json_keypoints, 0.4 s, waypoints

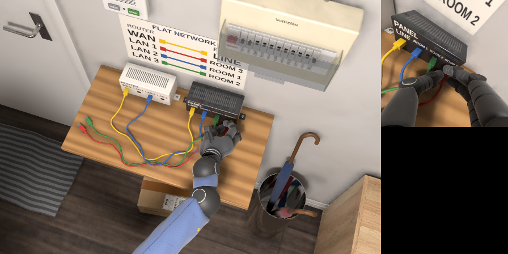R 637 -879 56, 76 -27 -59, -4 -92 38, 1, tips 0 -13 177, 15 5 176, -15 16 179. Base. Camera 34 -766 1432, 40 0 -91, 0 -100 0
{"arm": {"points": [545.2, -846.0, 126.6, 637.0, -869.0, 52.1, 636.3, -888.8, 60.4], "thumb": [0.0, -13.4, 176.9], "index": [15.2, 5.5, 176.4], "middle": [-15.2, 15.7, 178.8]}, "base": [0.0, 0.0, 0.000]}

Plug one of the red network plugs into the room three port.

{"arm": {"points": [556.1, -849.8, 126.6, 647.6, -872.8, 51.8, 646.9, -891.5, 59.4], "thumb": [0.0, -7.8, 174.3], "index": [15.2, 5.2, 177.0], "middle": [-15.2, 7.7, 175.8]}}
